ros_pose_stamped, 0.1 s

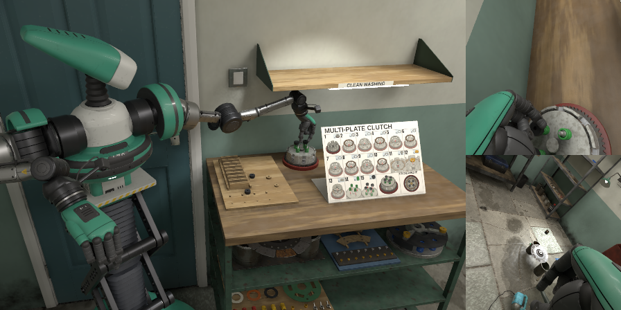R 485 -202 278, 13 2 -99, 97 21 13, 5, tips 15 32 125, 16 61 126, 7 43 74, -10 40 66, -21 39 59. L 154 872 124, -1 -21 -98, -1 -98 21, 25, tips 15 -18 124, 15 -74 126, 6 -43 74, -10 -40 66, -22 -39 59. Base. Camera 1076 -389 801, -67 59 -44, 66 75 0
right_pose: {position: {x: 0.4853, y: -0.2022, z: 0.2780}, orientation: {x: 0.626, y: 0.777, z: 0.049, w: 0.046}}
right_gripper: {position: 0.0047}
right_thumb: {thumb_x: 0.0149, thumb_y: 0.0324, thumb_z: 0.1246}
right_index: {index_x: 0.0157, index_y: 0.0612, index_z: 0.1257}
right_middle: {middle_x: 0.0065, middle_y: 0.0431, middle_z: 0.0736}
right_ring: {ring_x: -0.0101, ring_y: 0.0401, ring_z: 0.0661}
right_little: {little_x: -0.0213, little_y: 0.0391, little_z: 0.0593}
left_pose: {position: {x: 0.1545, y: 0.8717, z: 0.1245}, orientation: {x: 0.995, y: -0.008, z: -0.004, w: 0.104}}
left_gripper: {position: 0.0253}
left_thumb: {thumb_x: 0.0148, thumb_y: -0.0185, thumb_z: 0.1243}
left_index: {index_x: 0.0152, index_y: -0.0741, index_z: 0.1257}
left_middle: {middle_x: 0.0062, middle_y: -0.0434, middle_z: 0.0742}
left_ring: {ring_x: -0.0098, ring_y: -0.0404, ring_z: 0.0660}
left_little: {little_x: -0.0215, little_y: -0.0394, little_z: 0.0591}
base: {forward: 0.0000, left: 0.0000, turn_left: 0.000}

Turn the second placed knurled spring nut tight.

right_pose: {position: {x: 0.4852, y: -0.2022, z: 0.2779}, orientation: {x: 0.626, y: 0.777, z: 0.050, w: 0.046}}
right_gripper: {position: 0.0051}
right_thumb: {thumb_x: 0.0148, thumb_y: 0.0325, thumb_z: 0.1246}
right_index: {index_x: 0.0163, index_y: 0.0613, index_z: 0.1258}
right_middle: {middle_x: 0.0065, middle_y: 0.0431, middle_z: 0.0737}
right_ring: {ring_x: -0.0101, ring_y: 0.0401, ring_z: 0.0659}
right_little: {little_x: -0.0210, little_y: 0.0391, little_z: 0.0594}
left_pose: {position: {x: 0.1377, y: 0.8738, z: 0.1301}, orientation: {x: 0.994, y: -0.008, z: -0.004, w: 0.105}}
left_gripper: {position: 0.0257}
left_thumb: {thumb_x: 0.0148, thumb_y: -0.0186, thumb_z: 0.1243}
left_index: {index_x: 0.0153, index_y: -0.0753, index_z: 0.1257}
left_middle: {middle_x: 0.0066, middle_y: -0.0433, middle_z: 0.0740}
left_ring: {ring_x: -0.0099, ring_y: -0.0404, ring_z: 0.0655}
left_little: {little_x: -0.0208, little_y: -0.0395, little_z: 0.0583}
base: {forward: -0.0001, left: 0.0001, turn_left: 0.000}
